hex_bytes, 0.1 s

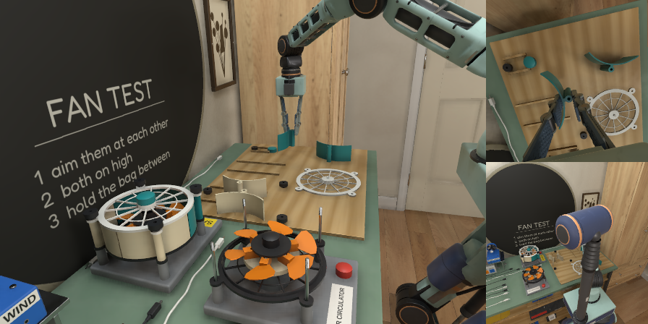R 154 305 1100, 0 100 1, 95 0 -30, 23. Base. Camera 442, -2 36 93, 100 6 0

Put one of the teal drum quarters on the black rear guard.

6DF83C7A980180978EFFF800800800
